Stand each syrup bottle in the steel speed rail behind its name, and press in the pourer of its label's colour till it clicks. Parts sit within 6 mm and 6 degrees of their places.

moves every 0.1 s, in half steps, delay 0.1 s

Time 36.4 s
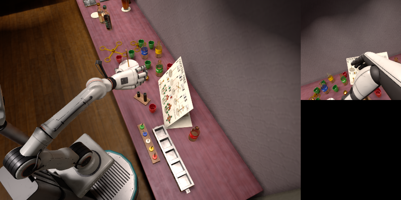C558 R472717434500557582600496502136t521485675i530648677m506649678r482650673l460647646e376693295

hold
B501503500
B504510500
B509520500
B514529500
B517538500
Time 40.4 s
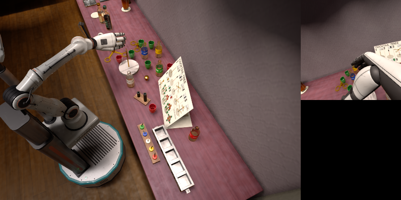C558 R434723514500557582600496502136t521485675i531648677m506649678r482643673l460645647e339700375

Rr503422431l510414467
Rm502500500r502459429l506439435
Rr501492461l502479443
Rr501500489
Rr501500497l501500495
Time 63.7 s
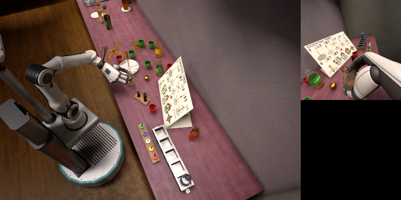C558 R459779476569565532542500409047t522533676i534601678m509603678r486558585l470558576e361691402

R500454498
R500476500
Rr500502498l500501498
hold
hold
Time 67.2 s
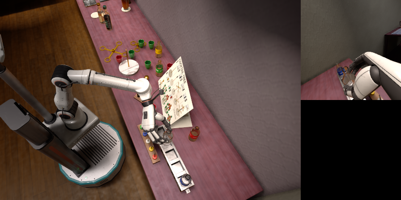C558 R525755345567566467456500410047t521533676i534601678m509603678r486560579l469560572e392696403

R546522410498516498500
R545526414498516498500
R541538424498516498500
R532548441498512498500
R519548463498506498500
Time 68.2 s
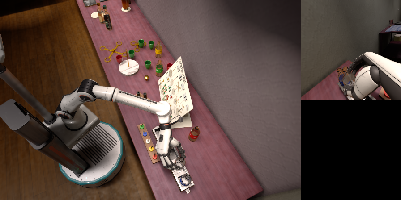C558 R540770316561565455440500420047t521533676i534601678m509603678r486560579l469560572e418712394

hold
hold
R496498502
hold
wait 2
R498510498
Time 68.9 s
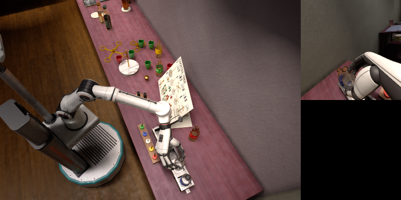C558 R540771316561565455440500420047t521533676i534601678m509603678r486560579l469560572e418712394

R498522498
R498528498
R498526500
R496536502
R498546502
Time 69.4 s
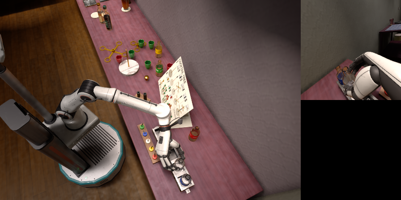C558 R540776316561565455440500420047t521533676i534601678m509603678r486560579l469560572e419713393

R498542502t503521495r499501500
R498528500
R496512500
R498502500
hold
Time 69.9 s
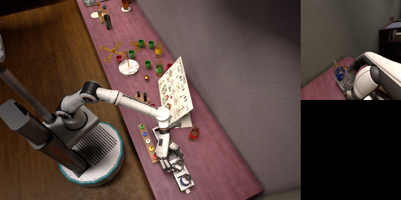C558 R540785316561565455440500420047t523533676i534601678m509603678r485561579l469560572e421715393

hold
Rt500516497i499492498m500492498
Rt500505499i500497499m500497499
Rt500499500i500501500m500501500
Rt500499500i500502500
Rt500499500i500502500m500502500
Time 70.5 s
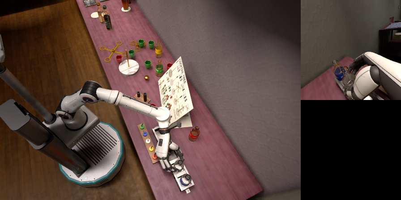C558 R540786316561565455440500420050t523531676i534602678m509603678r485561580l469560572e422715393

Rt500499500i500503500m500503500
Rt500497500i500504500m500504500
Rt500497500m500502500
Rt500497500r500499502l500499502
Rt499498500r501496505l501496504
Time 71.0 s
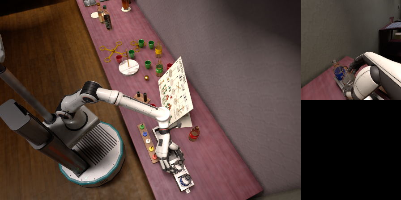C558 R540786316561565455440500420058t523528677i534607678m509607678r485561580l469560572e422715393

R496496502t499496500i499502500m500502500r501498508l500498506
R492482506t499495500i499504500m500504500r501499505l501497505
R486460509500496500500i500503500r500500503l501499507
R480432511500490500500r499500503l501499506
R475412513500482500500t500498500i500502500m500502500r499500503
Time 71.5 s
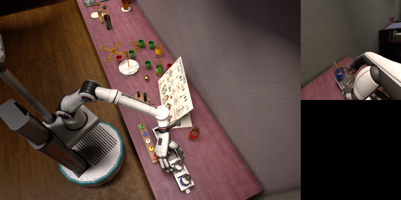C558 R539782317561565455441500419067t522523677i533610678m509611678r487557587l469555580e419713394

R476398511500472500500t500495500i500504500m500504500r500500503
R480394507500466500500t500496500i500504500r500500503
R484398503500464500500r500500503
R488408500500464500500
R492416500500462500500
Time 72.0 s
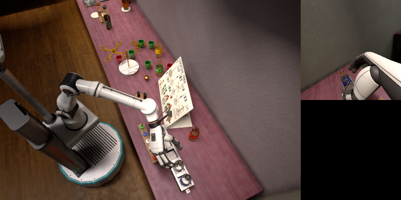C558 R535756320571565473464500407075t522518677i534615678m509615678r486557593l469555584e399700395

R496422498500462498500
R502434496500462498500
R512448498500462498500
R524470505500464496500
R535488515500464496500
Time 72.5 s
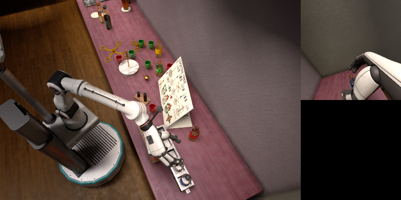C558 R536738321576565499499500400076t522518677i534615678m509615678r486557593l469555584e388696394

R543506530502464496500
R550514544502464496500
R552526554500466496500
R552534560500466496500
R549546562502466496500
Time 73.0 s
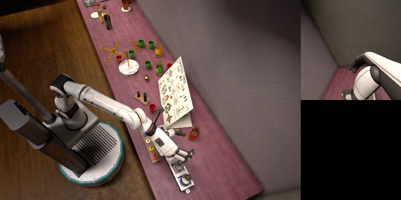C558 R548739331574563525532500405076t522518677i534615678m509615678r486557593l469555584e393698390

R545554566504464498500
R539562565502464498500
R532570559502466496500
R526578549504468496500
R522588537504468498500
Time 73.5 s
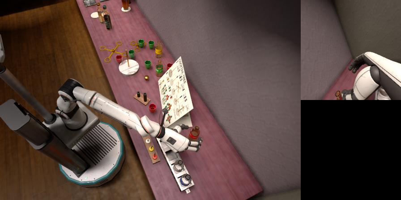C558 R558754348563562547560499420076t522518677i534615678m509615678r486557593l469555584e402703386

R517588527502472498500
R513572520504482498500
R509550514504490500500
R504524508
R500508504
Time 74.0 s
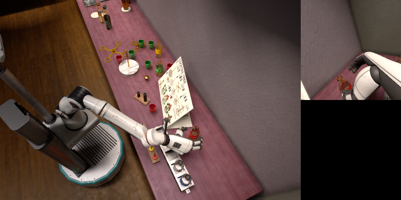C558 R562773355552560560575500434076t522518677i534615678m509615678r486557593l469555584e412710381

hold
hold
R506512512
R515528521
R523540529
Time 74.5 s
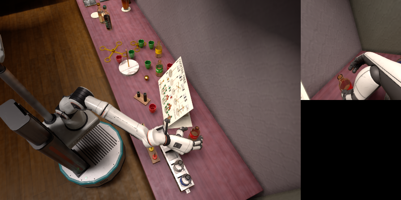C558 R563776357552560561576500435076t522518677i534615678m509615678r486557593l469555584e413711380

R525544531t500504500i500497500m500497500
R521540529t500505500i500495500m500495500
R517532521m500495500
R509516514t500505500m500498500
Rt500501500i500499500m500499500
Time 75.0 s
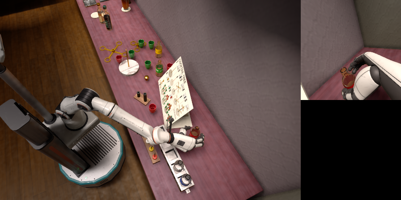C558 R569787364552560561576501435066t522523677i534610678m509610678r486557593l469555584e418715381

Rt500504500i500498500m500498500
Rt500499500i500499500m500499500
Rt500501500i500498500m500498500
Rt499506500i500493500m500493500
R498498500t500511500i500488500m500488500
Rt500511500i500489500m500489500
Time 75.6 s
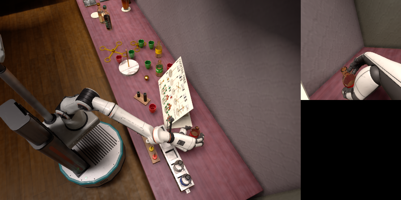C558 R569787364552560561576500435058t522527677i534606678m509606678r486557593l469555584e419716382

Rt500503499i500501500m500500499
Rt501513497i499499499m499497498r500500496l501501497
Rt502522495i499495498m499493497l501501496
Ri499492498m500490497r500500496
R498496500t501521496i499488498m500487497r500500496l501501496
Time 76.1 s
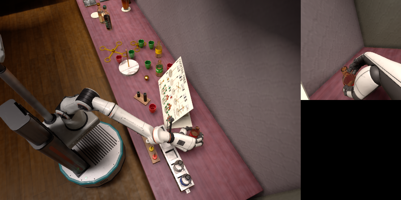C558 R569787364552560561576500435048t522533676i534602678m509603678r486557590l470556581e419716382

R498482500r500500496
R498462502r500501496l501501497
R498436502t501522495i499490498r500501496l500501497
R496426500
R496432500r499501496l500501497
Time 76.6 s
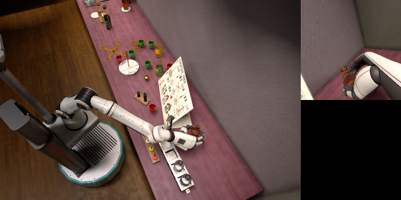C558 R570780364552560561575500434048t522532677i534600678m509602678r486558584l470558576e417714382

R496452500
R498474502r499502498l500501498
hold
Rr500502499
hold
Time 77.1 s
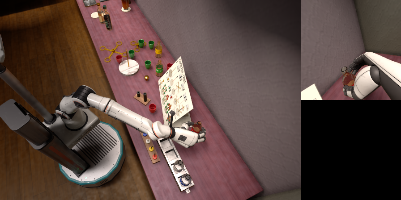C558 R569770364552560560575500434048t522532677i534600678m509602678r485560580l469559573e415712383

R498494500
R498480500500504498500
R494458498500508498500
R488432492500516500500
R483414481500526502500
